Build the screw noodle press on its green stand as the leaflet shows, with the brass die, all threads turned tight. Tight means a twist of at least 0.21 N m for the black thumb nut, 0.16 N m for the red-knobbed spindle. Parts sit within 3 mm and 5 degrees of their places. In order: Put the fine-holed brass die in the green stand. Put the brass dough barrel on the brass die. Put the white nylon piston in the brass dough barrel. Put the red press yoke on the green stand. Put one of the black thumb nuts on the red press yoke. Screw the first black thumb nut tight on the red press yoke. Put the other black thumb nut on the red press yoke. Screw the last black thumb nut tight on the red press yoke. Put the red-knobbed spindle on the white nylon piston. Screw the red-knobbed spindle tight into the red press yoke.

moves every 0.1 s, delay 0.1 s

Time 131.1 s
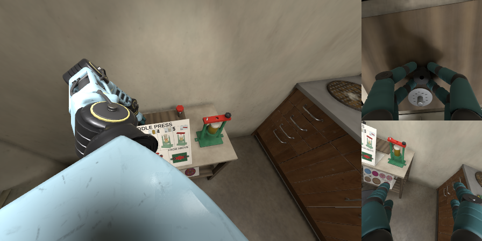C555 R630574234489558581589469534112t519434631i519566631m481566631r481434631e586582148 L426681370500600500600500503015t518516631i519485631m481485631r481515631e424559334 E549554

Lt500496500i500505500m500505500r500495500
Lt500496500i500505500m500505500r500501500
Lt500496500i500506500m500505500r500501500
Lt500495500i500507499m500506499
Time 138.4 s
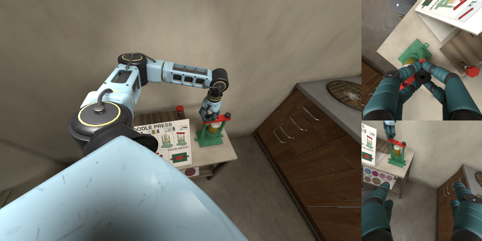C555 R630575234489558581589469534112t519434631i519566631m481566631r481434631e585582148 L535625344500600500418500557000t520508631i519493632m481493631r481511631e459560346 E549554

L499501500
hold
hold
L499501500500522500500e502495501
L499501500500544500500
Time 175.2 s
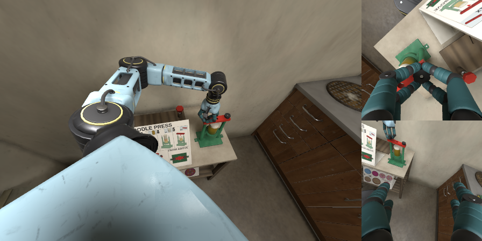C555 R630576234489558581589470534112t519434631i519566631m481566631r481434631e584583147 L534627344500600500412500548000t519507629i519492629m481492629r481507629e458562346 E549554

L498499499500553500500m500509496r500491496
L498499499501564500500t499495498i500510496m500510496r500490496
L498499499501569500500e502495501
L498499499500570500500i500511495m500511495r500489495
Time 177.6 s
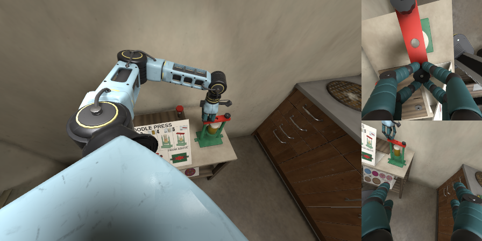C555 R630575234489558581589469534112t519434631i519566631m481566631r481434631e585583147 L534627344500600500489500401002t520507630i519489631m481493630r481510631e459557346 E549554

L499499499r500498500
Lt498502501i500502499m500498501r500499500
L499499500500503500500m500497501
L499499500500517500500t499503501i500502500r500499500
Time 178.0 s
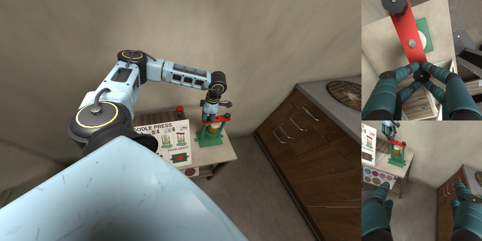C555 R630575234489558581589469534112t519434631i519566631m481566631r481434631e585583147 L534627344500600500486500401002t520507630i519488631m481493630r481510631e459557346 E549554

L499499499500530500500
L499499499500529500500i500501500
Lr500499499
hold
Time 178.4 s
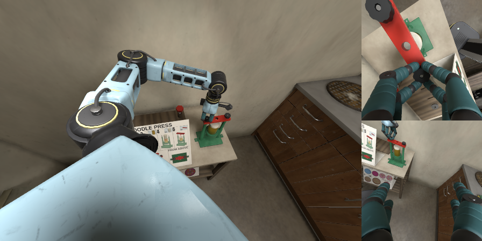C555 R630575234489558581589469534112t519434631i519566631m481566631r481434631e585583147 L534627344500600500461500408002t520506629i519488632m481494629r481510631e459557346 E549554

L499499499500503500500
Lr500499500
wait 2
Lt499505502i500501500m500495502r500500499
Lt499510502i500496500m500490502r500505500
Lt499515502i500491500m500485502r500510500
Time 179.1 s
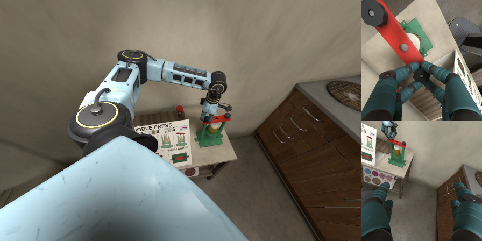C555 R630575234489558581589469534112t519434631i519566631m481566631r481434631e585583147 L534627344500600500458500409003t521506629i519487632m481494629r481511631e459557346 E549554

Lt498516501i500490499m500483501r500511500
Lt498510500i500492499m500484501
Lt499504500i500496499m500493500
Lm500498500
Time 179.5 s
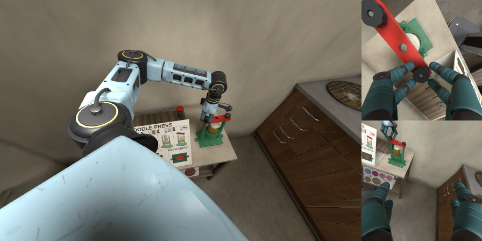C555 R630575234489558581589469534112t519434631i519566631m481566631r481434631e585583148 L534627344500600500457500410029t519523631i519477631m481477631r481522631e459557347 E549554

hold
hold
hold
hold
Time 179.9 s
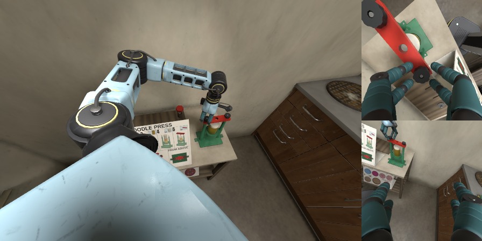C555 R630575234489558581589469534112t519434631i519566631m481566631r481434631e585583148 L534627344500600500457500410031t519523631i519477631m481476631r481523631e459557347 E549554

hold
Re503503500 L499488500t500512500i500488500m500488500r500513500e498501500
L497476503500499500500t500515500i500485500m500486500r500515500
L492472519500493500500t500512500
L487477536500487500500
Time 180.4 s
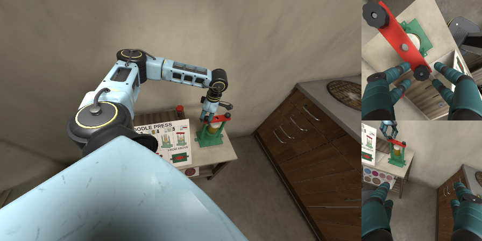C555 R630574234489558581589469534112t519434631i519566631m481566631r481434631e585582148 L534621344500600500458500409053t518535631i519466631m481466631r481534631e457555347 E549554

L481489551500481500500m500497500
L477500556500477500500
L474511553500475500500
L472518546500475500500
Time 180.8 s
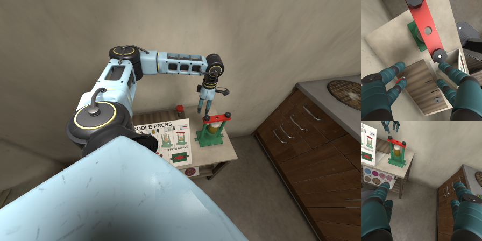C555 R630574234489558581589469534112t519434631i519566631m481566631r481434631e586582148 L529617360500600499478499403060t518538631i519462631m481463631r481537631e453554346 E549554

L470523538501475500500
L469526532501475500500
L468528528501475500500
L468529527501475500500
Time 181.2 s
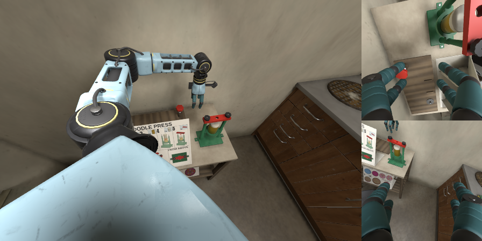C555 R630574234489558581589469534112t519434631i519566631m481566631r481434631e585582148 L519625373500600499506499400060t518538631i519462631m481462631r481538631e449556345 E549554

L468529527501475500500
L468530527501475500500
L468529527501475500500
L469530527501475500500
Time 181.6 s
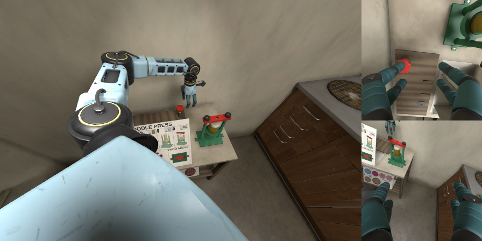C555 R630574234489558581589469534112t519434631i519566631m481566631r481434631e586582148 L509635382500600499534499406060t518538631i519462631m481462631r481538631e446559344 E549554

L470534526501477500500
L473539524501479500500
L481539518501486500500
L489534512501492500500
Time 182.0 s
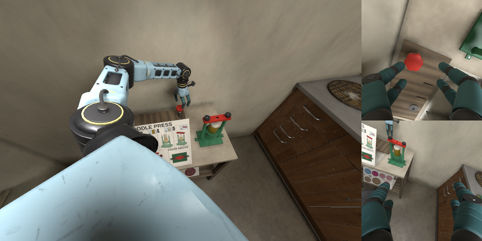C555 R630574234489558581589469534112t519434631i519566631m481566631r481434631e586582148 L500646391500600499557499418060t518538631i519462631m481462631r481538631e448563344 E549554

L495523506
hold
hold
hold
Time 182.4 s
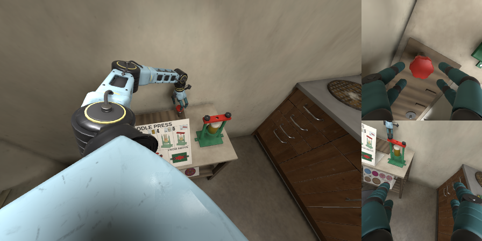C555 R630574234489558581589469534112t519434631i519566631m481566631r481434631e585582147 L498654393500600499561500421060t518538631i519462631m481462631r481538631e450565344 E549554

hold
hold
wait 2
L501499499
hold
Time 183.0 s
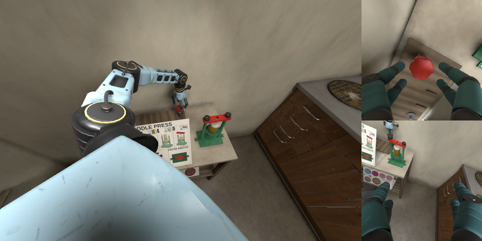C555 R630574234489558581589469534112t519434631i519566631m481566631r481434631e586582147 L498654393500600500561500421060t518538631i519462631m481462631r481538631e450565344 E549554

hold
hold
L499500499
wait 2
L499507499e504500500
L499514499
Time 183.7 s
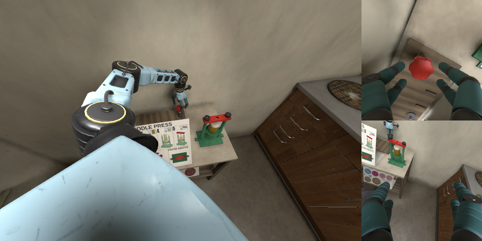C555 R630574234489558581589469534112t519434631i519566631m481566631r481434631e586582147 L499654393500600500561500421060t518538631i519462631m481462631r481538631e451565344 E549554

L499519500
L499519500500499500500
L499514500
hold
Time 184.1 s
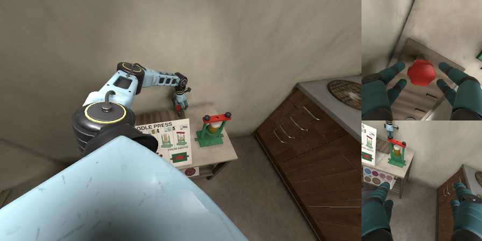C555 R630574234489558581589469534112t519434631i519566631m481566631r481434631e586582147 L498660393500600499561500421060t518538631i519462631m481462631r481538631e454567344 E549554

hold
L499500499
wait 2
Lt500495500i500505500m500505500r500495500
hold
Lt500495500i500505500m500505500r500495500
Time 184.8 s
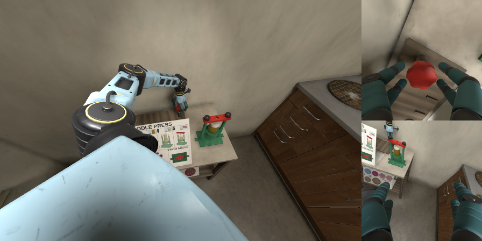C555 R630574234489558581589469534112t519434631i519566631m481566631r481434631e586582147 L498661393500600500562500421055t518535631i519464631m481464631r481536631e454568344 E549554

Lt500495500i500505500m500505500r500495500
Lt500495500i500505500m500505500r500495500
Lt500495500i500505500m500505500r500495500
Lt500495500i500505500m500505500r500495500
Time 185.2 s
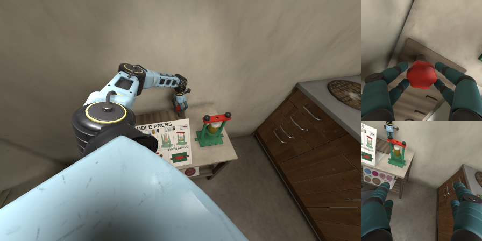C555 R630574234489558581589469534112t519434631i519566631m481566631r481434631e586582147 L498661393500600500562500421044t518529631i519469631m481470631r481530631e454568344 E549554

Lt500499500i500505500m500505500r500495500
Lt500495499i500506499m500507499r500494499
Lt500486496i500520495m500521494r500480494
Lt500477491i500532487m500533486r500467486
Lt500475490i500536484m500537483r500464483
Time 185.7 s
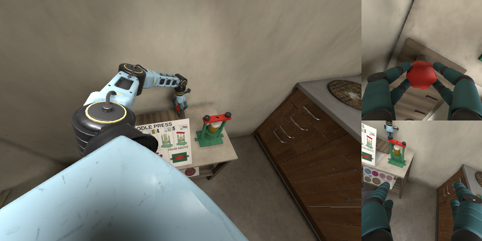C555 R630574234489558581589469534112t519434631i519566631m481566631r481434631e586582147 L498661393500600500562500421037t519526631i519473631m481473631r481527631e454568344 E549554

Lr500465484
Lt499478492r500466485
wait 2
L499487499
L499473499
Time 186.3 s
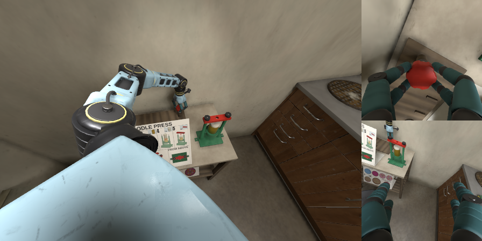C555 R630574234489558581589469534112t519434631i519566631m481566631r481434631e586582147 L498661393500600500562500421035t519525630i519473631m481473631r481525630e454568344 E549554

L499457499
L500447498
L502442497500499500500
L506441494500497500500
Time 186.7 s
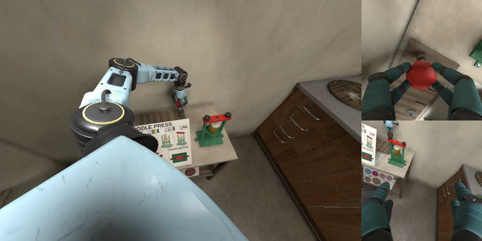C555 R630573234489558581589469534112t519434631i519566631m481566631r481434631e586582147 L499646393500600500562500421035t519525630i519473631m481473631r481525630e447561344 E549554

L515443487500491500500
L524446480500486500500
L533450472499480500500
L538454468499477500500
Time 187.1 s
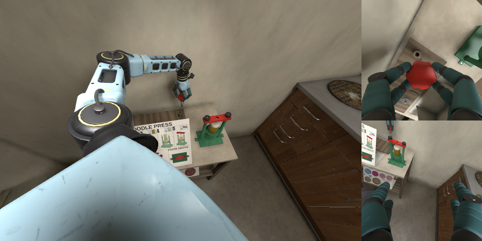C555 R630573234489558581589469534112t519434631i519566631m481566631r481434631e586582147 L505628388500600501571500430035t519525630i519473631m481473631r481525630e444556344 E549554

L542457465499475500500
L543458465499475500500e520490506
L543459464499475500500e523489506
L542459464500475500500
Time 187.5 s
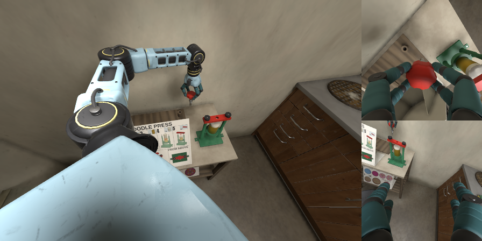C555 R630574234489558581589469534112t519434631i519566631m481566631r481434631e586582147 L519615377500600500588500453035t519525630i519473631m481473631r481525630e449553345 E549554

L542460463500475500500
L543461462500475500500
L545467458499475500500
L545475453499476500500
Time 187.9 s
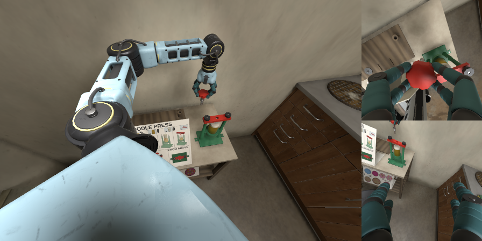C555 R630574234489558581589469534112t519434631i519566631m481566631r481434631e585582147 L533602365500600501598500479035t519525630i519473631m481473631r481525630e458551347 E549554

L544486449500478500500
L540497449500481500500
L530509460500487499500
L518517475500492499500
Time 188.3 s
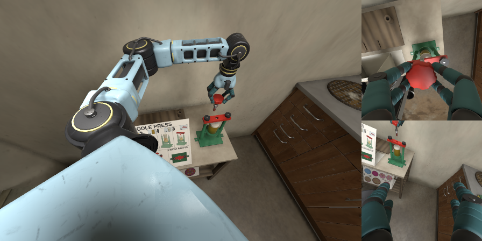C555 R630574234489558581589470534112t519434631i519566631m481566631r481434631e585582148 L546600349499600501600500502035t519525630i519473631m481473631r481525630e470550347 E549554

L507516488
hold
hold
hold
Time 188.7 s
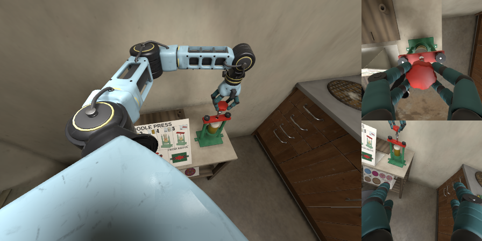C555 R630574234489558581589469534112t519434631i519566631m481566631r481434631e585582147 L549604346500600501600500505035t519525630i519473631m481473631r481525630e472552346 E549554

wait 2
Li501536483r501466485
L498499500
Le501497500
L497499500
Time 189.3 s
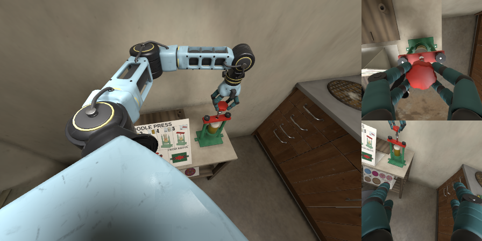C555 R630574234489558581589469534112t519434631i519566631m481566631r481434631e585582148 L549605346500600501600500505035t519525630i519473631m481473631r481525630e472552346 E549554

hold
hold
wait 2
L499502500499500500500
L498505500
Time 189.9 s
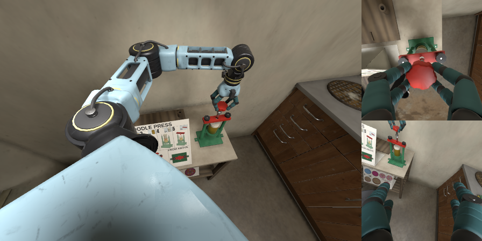C555 R630574234489558581589469534112t519434631i519566631m481566631r481434631e585582148 L548605346500600501600500505035t519525630i519473631m481473631r481525630e471552347 E549554

L498508499
L498509499t499479493i501536483m501537482r501466485
L498511499
L499512500
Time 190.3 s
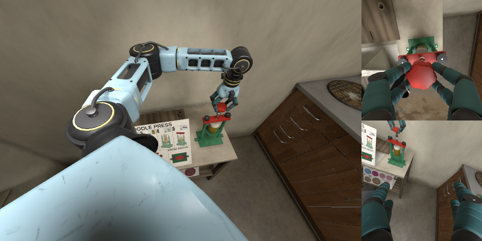C555 R630574234489558581589469534112t519434631i519566631m481566631r481434631e585582148 L548608346500600500600500505035t519525630i519473631m481474631r481525630e471553346 E549554

L499514500
L499514500
L499512499
L498509499
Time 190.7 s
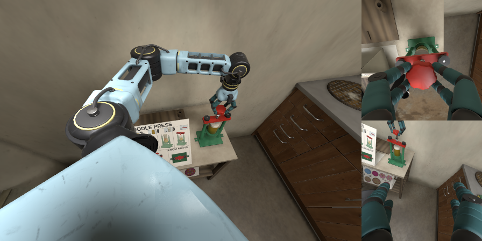C555 R630574234489558581589469534112t519434631i519566631m481566631r481434631e585582148 L548612346500600500600500505035t519525630i519474631m481474631r481525630e471555346 E549554

L498505500
hold
Li501534484m501534484r501465485
hold
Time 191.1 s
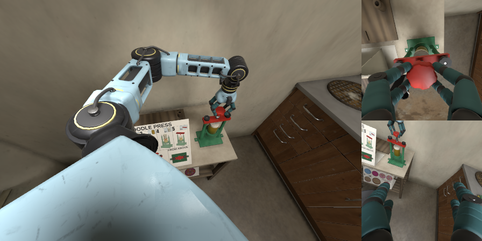C555 R630574234489558581589470534112t519434631i519566631m481566631r481434631e585582147 L548614346500600500600500505036t519526630i519474630m481475630r481526631e471555346 E549554

hold
L498501499500521500500
L498501499500542500500i501534484m501535484r501465485
L498501499500558500500i501534484m501535484r501465485
L498501499500565500500i501535484m501535484r501465485
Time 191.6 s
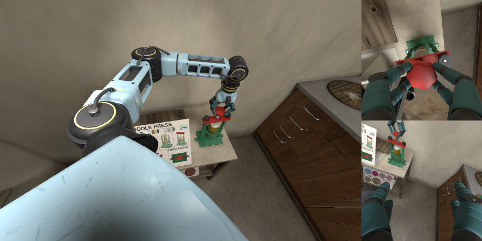C555 R630574234489558581589469534112t519434631i519566631m481566631r481434631e585582147 L548614346500600500598500479036t519526630i519474630m481475630r481526631e472555346 E549554

L498501499500567500500i501535484m501535484r501465485
L498501499500568499500i501535484m501535484r501465485
L498501499500567499500i501535484m501535484r501465485e501498500
L497501499500567499500i501535484m501535484r501465485
